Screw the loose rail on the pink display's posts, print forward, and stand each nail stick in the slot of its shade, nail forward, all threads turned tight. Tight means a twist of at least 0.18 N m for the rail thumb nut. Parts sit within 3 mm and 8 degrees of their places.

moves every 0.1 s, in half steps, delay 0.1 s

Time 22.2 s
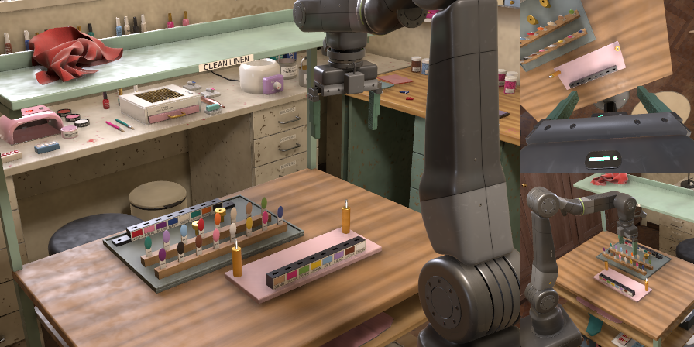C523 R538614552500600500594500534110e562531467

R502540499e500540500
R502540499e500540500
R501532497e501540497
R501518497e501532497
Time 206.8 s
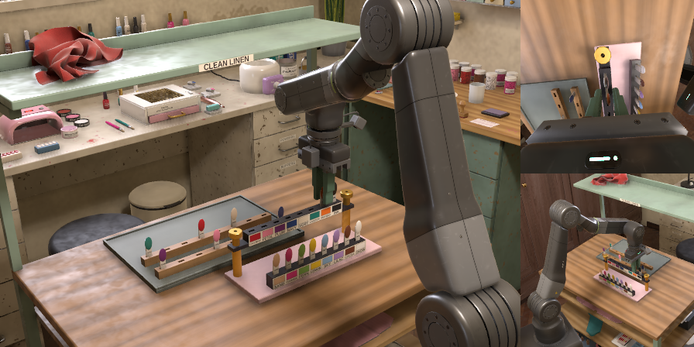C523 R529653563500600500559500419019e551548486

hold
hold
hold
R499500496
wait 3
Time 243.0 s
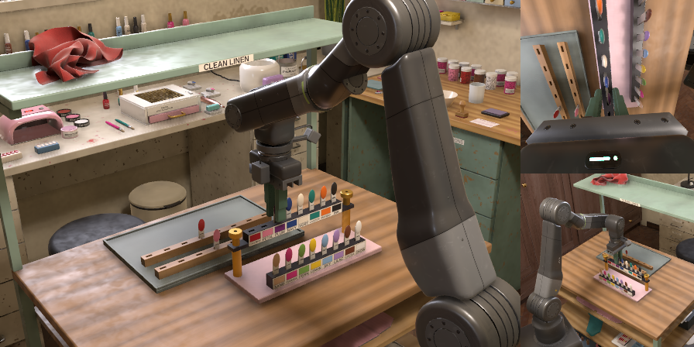C523 R504653545500600500559500419019e545547476

hold
R501472497
R501448497
R500440500
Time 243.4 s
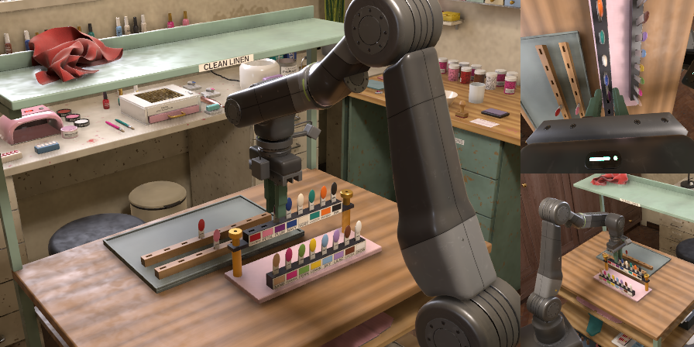C523 R504649545500600500559500419019e545546476

R496448501
R480466504
R463486508
R445508512
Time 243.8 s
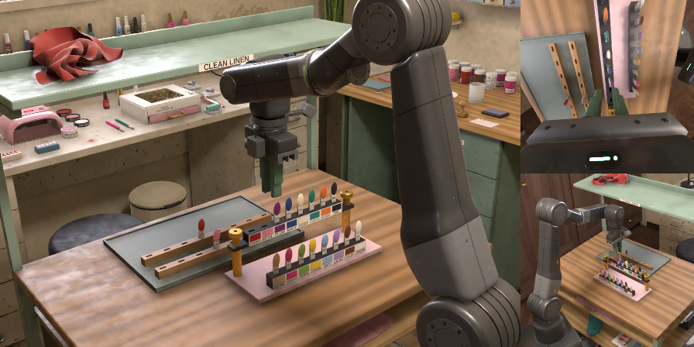C523 R501640546500600500559500419019e547545473

R431524515
R424538517500498500500
R424548517
R430552517
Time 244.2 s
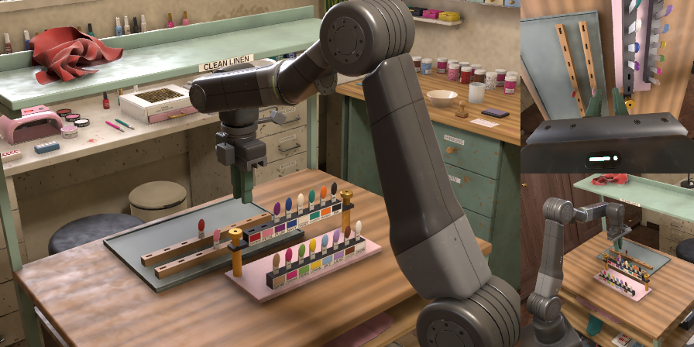C523 R486647550501600500560500420019e537550479

R439552514
R458550508
R474542504
R490528501
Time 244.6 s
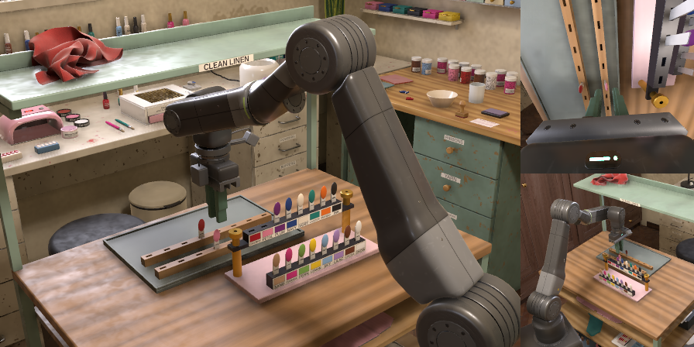C523 R474658552501600500560500420019e526558486

R500516500
R502506499
R504502499
hold
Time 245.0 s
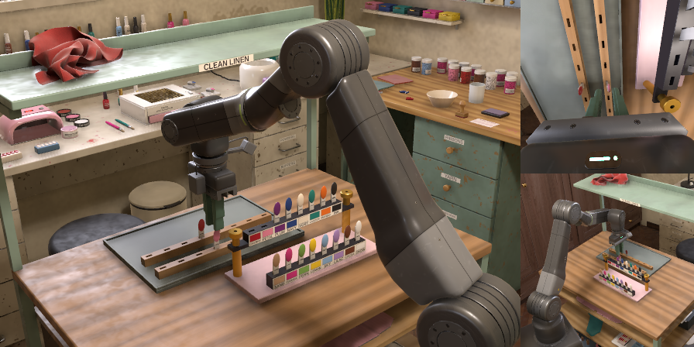C523 R473662553500600500560500420019e523560488

hold
R502498499
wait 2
R502510499
R504524499
R504534499
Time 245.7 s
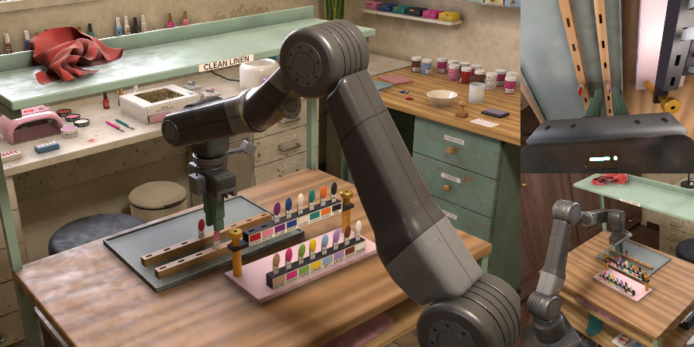C523 R473664553500600500560500420019e523561488

R502536499
R502530499
R501520497
R501510497
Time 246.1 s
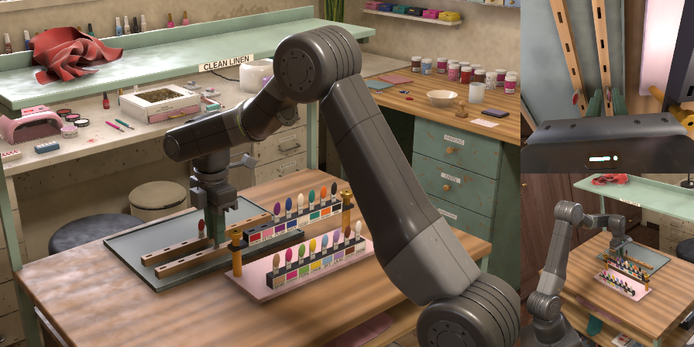C523 R473670553500600500560500420019e521563490

hold
hold
R504498499500500500481
hold
hold
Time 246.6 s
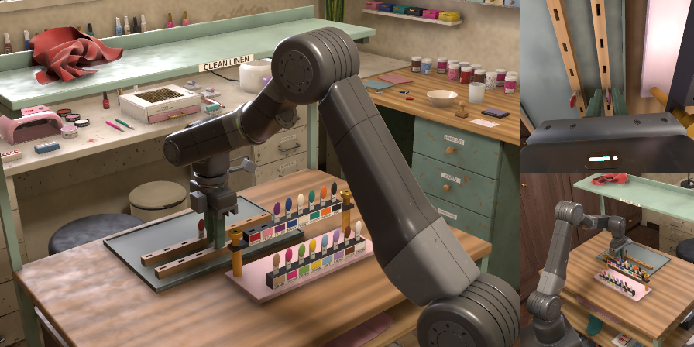C523 R473672553500600500560500420019e520563490

R502498499
hold
hold
R502474499
R504448499
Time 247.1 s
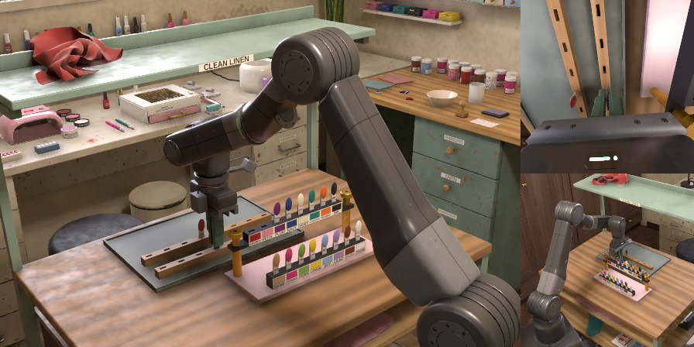C523 R473672553500600500560500420005e521563490

R511434494
R520434491
R539436483
R555440475
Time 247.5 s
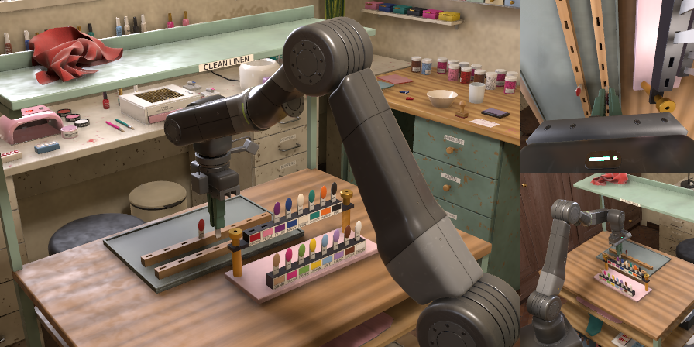C523 R476658551500600500560500420005e528556485

R567446467
R573456465498500501500
R571468468
R562482471
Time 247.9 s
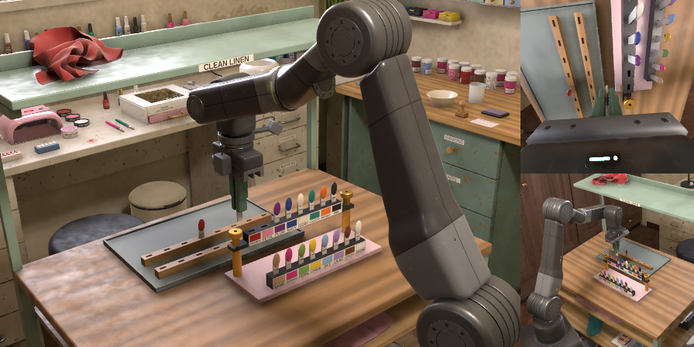C523 R488648546500600500560500420005e538549478

R544494479
R527502487
R513508494
R504512499
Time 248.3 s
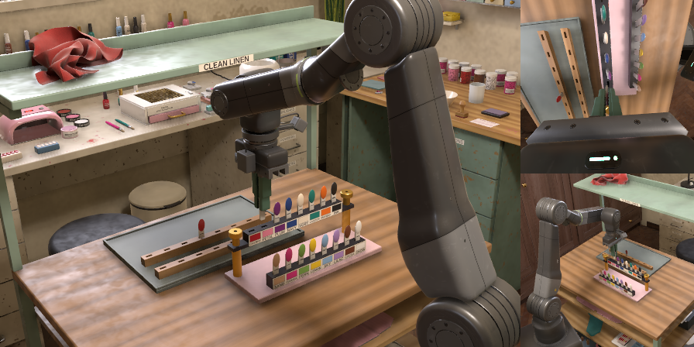C523 R498646541500600499560500420005e545546473

R500508500
hold
R501500497
hold
hold
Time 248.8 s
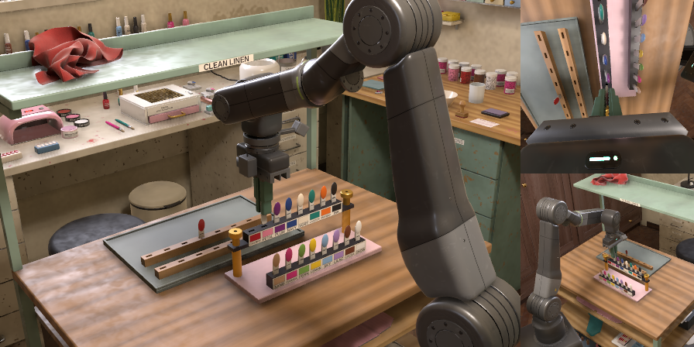C523 R498648541500600499560500420005e545546473

hold
R502500499
R502502499
R501504497502502499500
R501508497
R501510497
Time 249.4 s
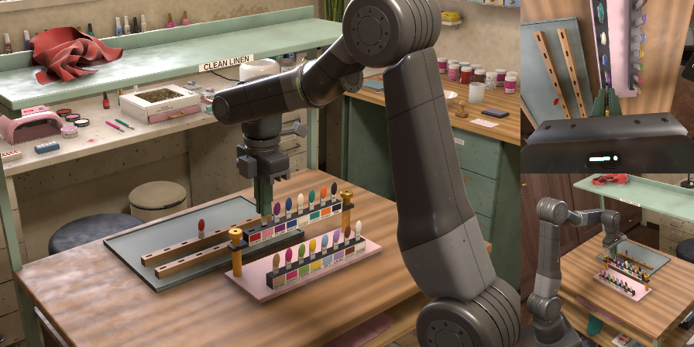C523 R498649541500600500559500419005e544546473

R502510499
R502510499
R502510499
R502510499
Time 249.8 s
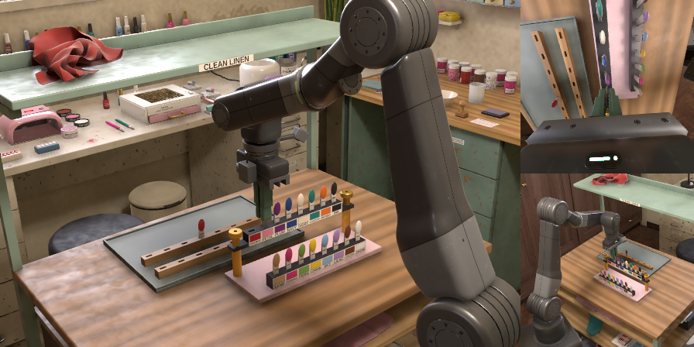C523 R498651541500600500559500419005e543547474

R502508499
hold
R501500497500500500514
R501500497
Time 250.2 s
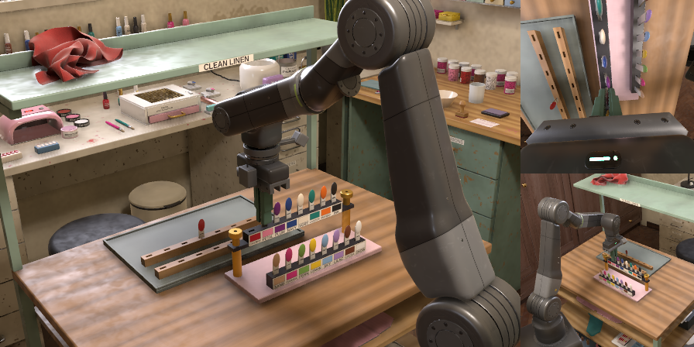C523 R498653541500600500559500419005e543547475

hold
hold
hold
hold
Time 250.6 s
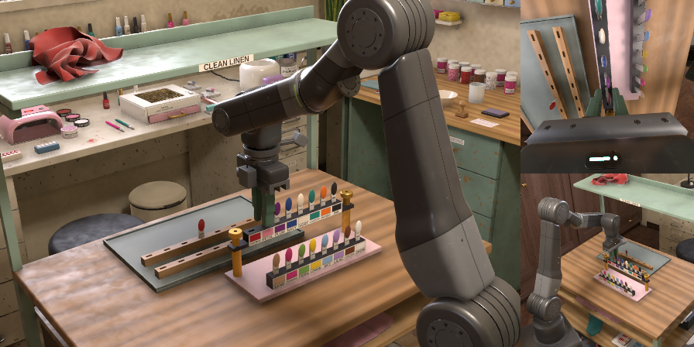C523 R498653541500600500559500419019e543547475

R502478499
R502458499
R502448499
R502450499
R493460504
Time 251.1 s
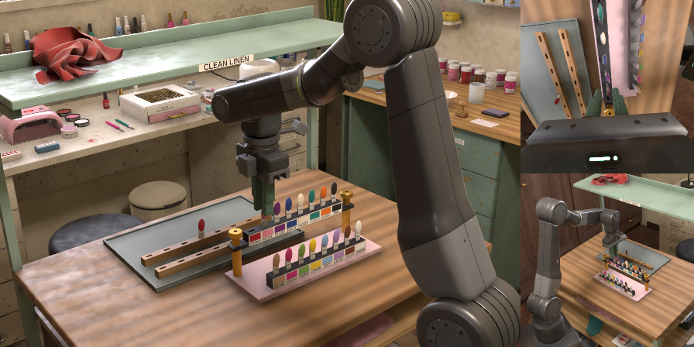C523 R498646541500600500559500419019e545546472

R483474512
R464496525
R447516537
R433538546500498500500
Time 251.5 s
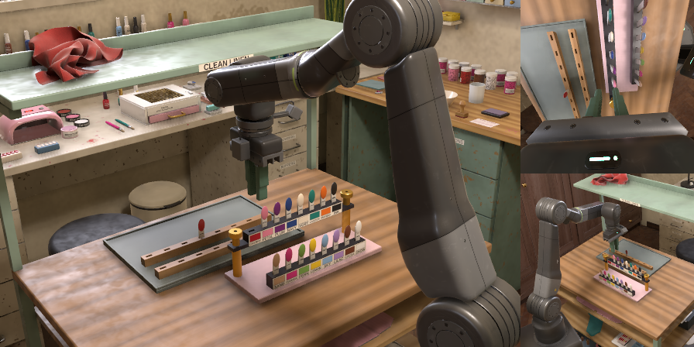C523 R494641544500600500559500419019e543547474

R428552549
R425556553
R427552552501500502500
R433542546
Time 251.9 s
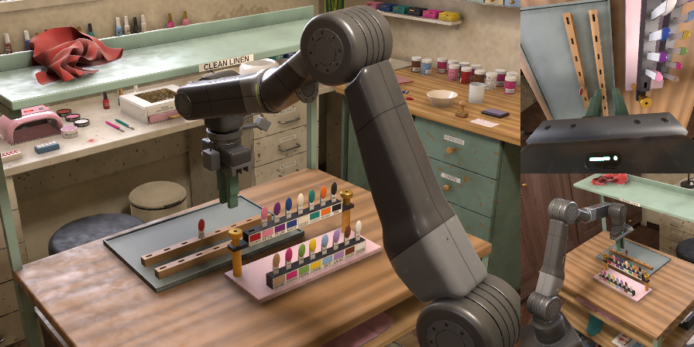C523 R478651555501600500560499420019e529556486

R442530541
R459520529
R476516516
R492512507
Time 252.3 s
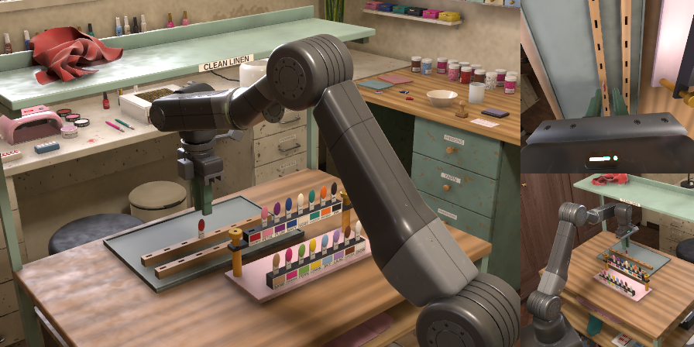C523 R465659564500600500560500420019e518567495

R499512503
R502506499
R503502497
hold
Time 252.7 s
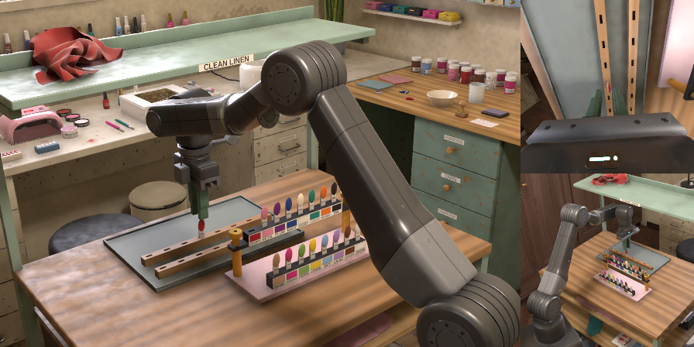C523 R464662565500600500560500420019e516569496

R502500499
hold
hold
hold
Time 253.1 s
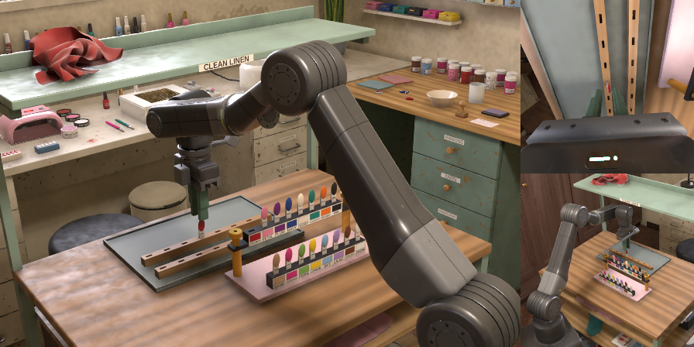C523 R464662565500600500560500420019e516569496

R504510499
R504522499
R504532499500498500500
R502536499
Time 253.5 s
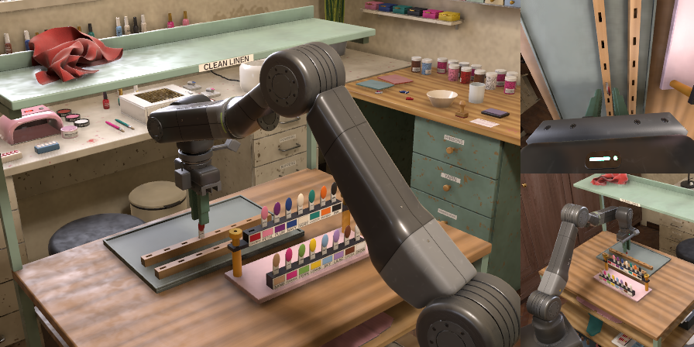C523 R464665565500600500560500420019e516570496

R502530499
R502520499
hold
R503502497
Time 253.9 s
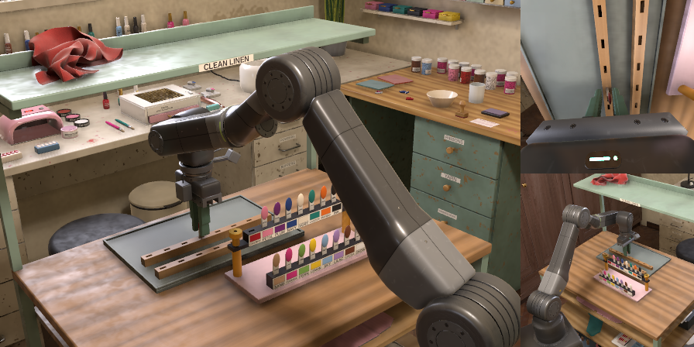C523 R464672565500600500560500420019e514572498

R501498497500500500481
R502498499
hold
hold
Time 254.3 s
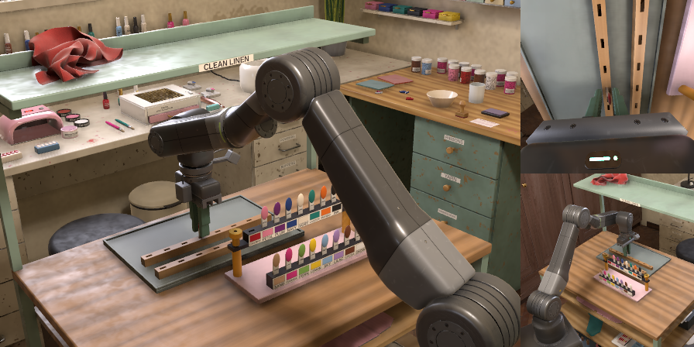C523 R464672565500600500560500420017e514572498

hold
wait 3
R502474499
R503450497
R509440490
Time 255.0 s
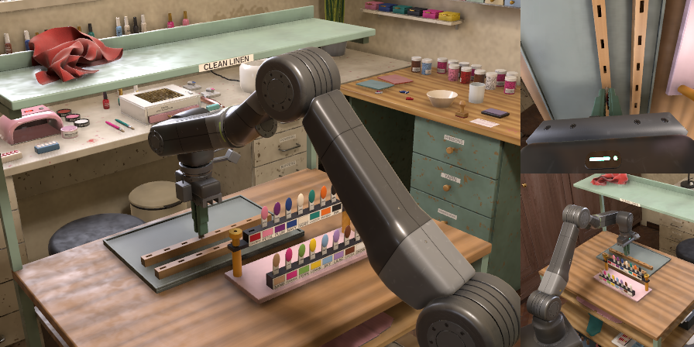C523 R464670565500600500560500420005e515572498

R520444483
R533450468
R546454455500502500500
R557458443
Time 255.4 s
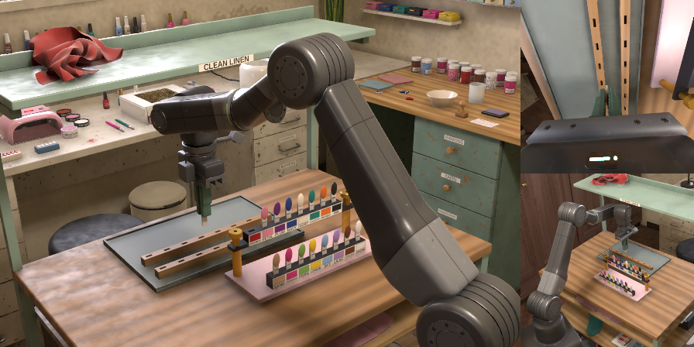C523 R468658561500600500560500420005e520564492

R564464439
R565468436
R565472436
R559476442
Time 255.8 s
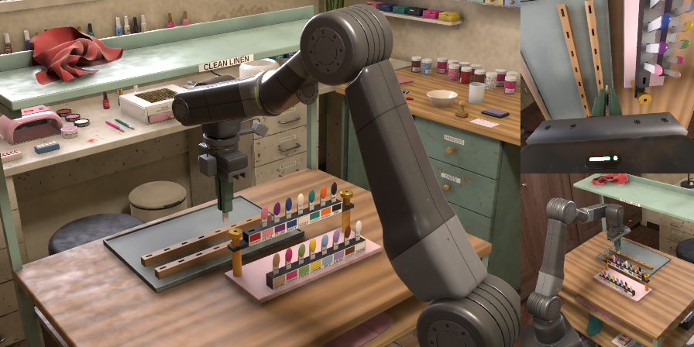C523 R481650548500600500560501420005e532553481

R552482449
R538490462498502501500
R522494478
R509502490
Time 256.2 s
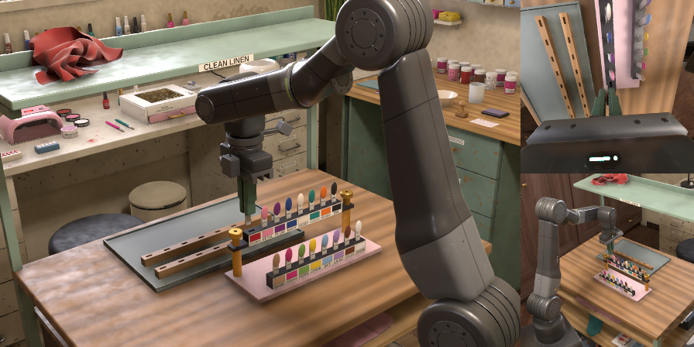C523 R491647537499600500559500419005e542546472

R505510496
R502508499
hold
R502500499
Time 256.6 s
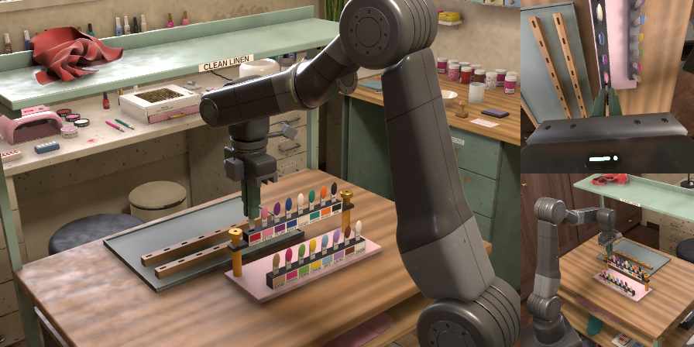C523 R492648536499600500559500419005e543546471

hold
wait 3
R500502500502500499500
R500506500
R502508499
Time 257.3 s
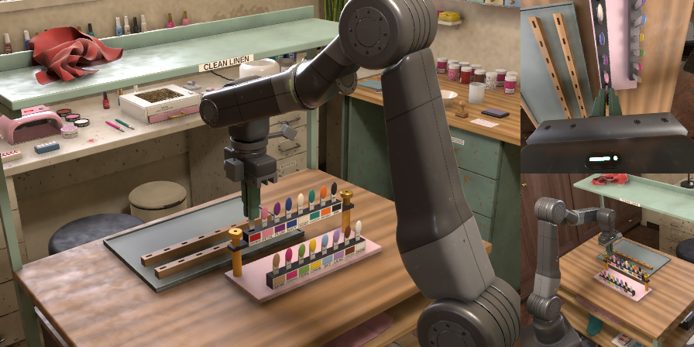C523 R492648536500600500559500419005e543546471

R502508499
R502510499
R501510497
R502510499
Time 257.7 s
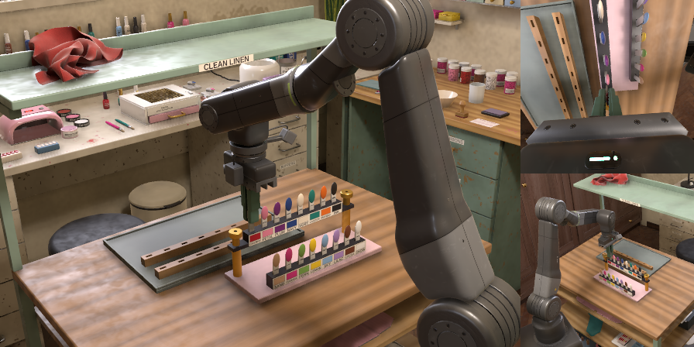C523 R492651536500600500559500419005e542547472

R502510499
R502508499
hold
R502500499500500500514
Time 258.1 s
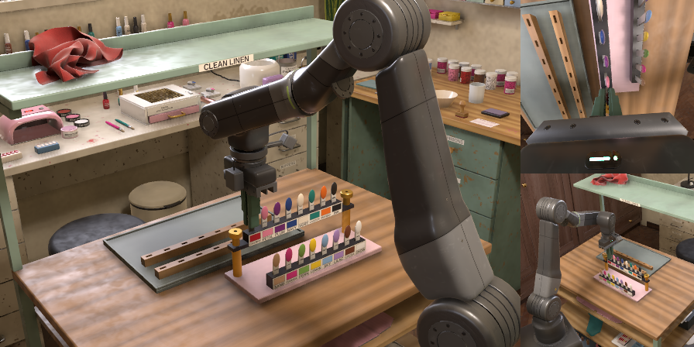C523 R492653536500600500559500419005e541547473

R501500497
hold
hold
hold
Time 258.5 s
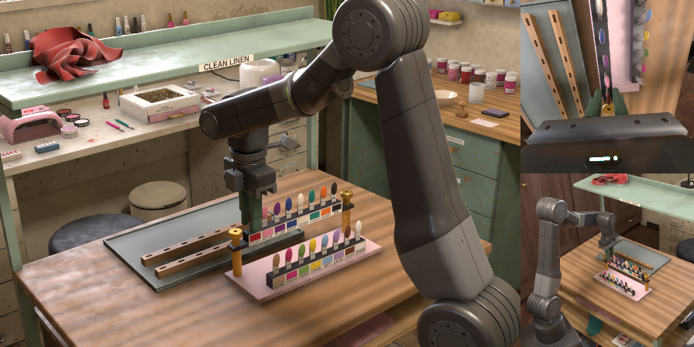C523 R492653536500600500559500419019e541547473

hold
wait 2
R502474499
R504450499
R509438490
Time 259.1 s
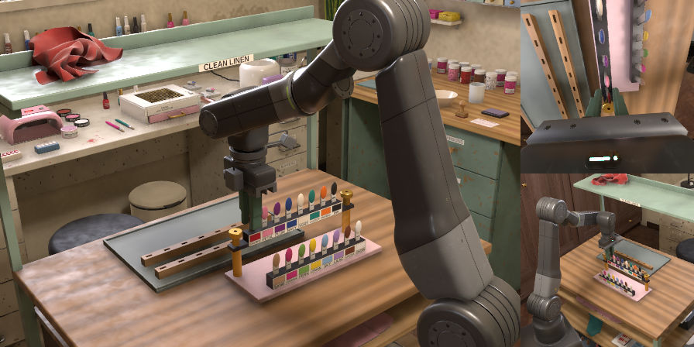C523 R492651536500600500559500419019e542547472

R518442479500500500531
R529452461
R540464444
R549476437
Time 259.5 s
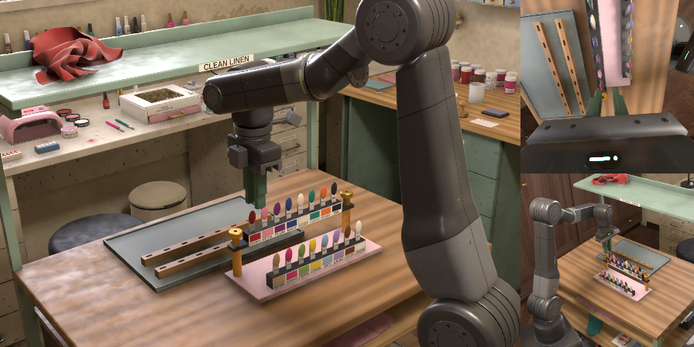C523 R496639532500600500559500419019e549543465

R547486440
R533492455
R520492472
R511492488
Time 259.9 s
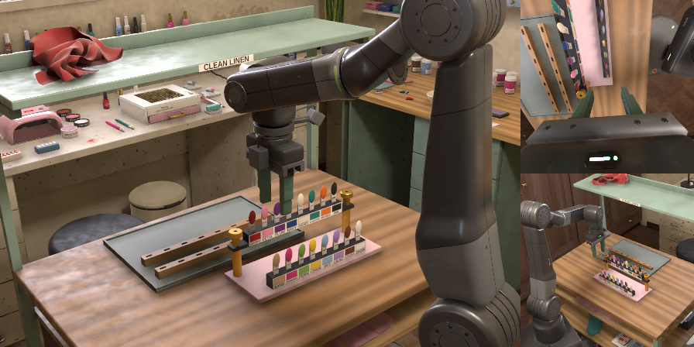C523 R505636520500600501559501419050e560540455

R505492496
hold
R500500500
hold
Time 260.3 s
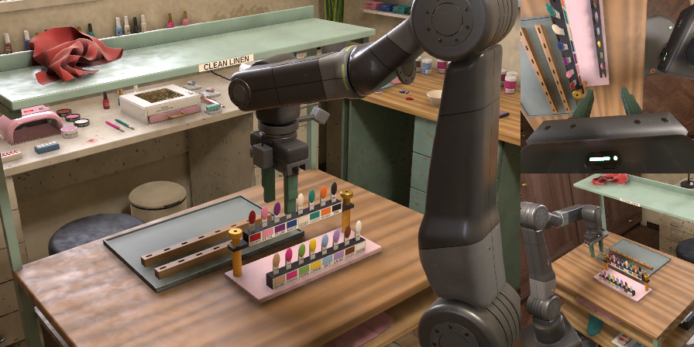C523 R506634518500600500559500419050e562539454

hold
hold
hold
R500500500
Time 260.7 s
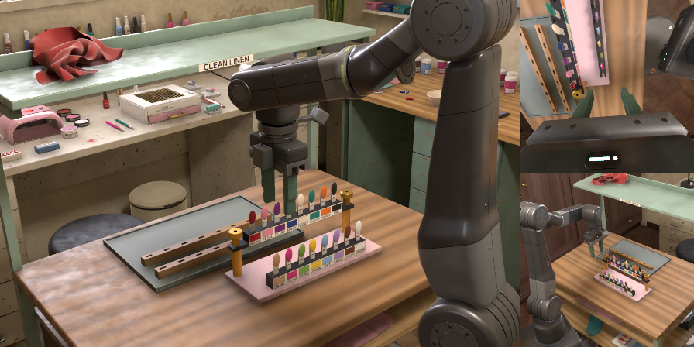C523 R506634518500600500559500419050e562539454

hold
R500500500
hold
hold
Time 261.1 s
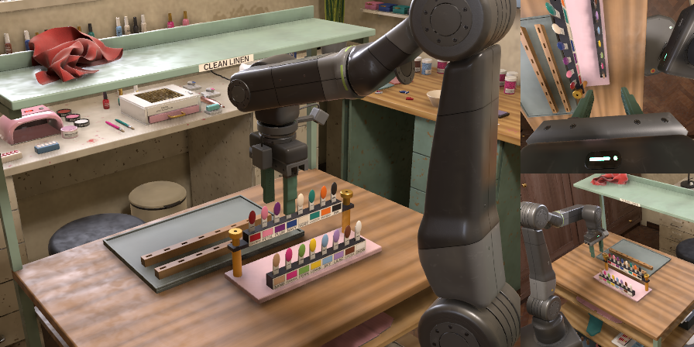C523 R506635518500600500559500419050e562539454

done
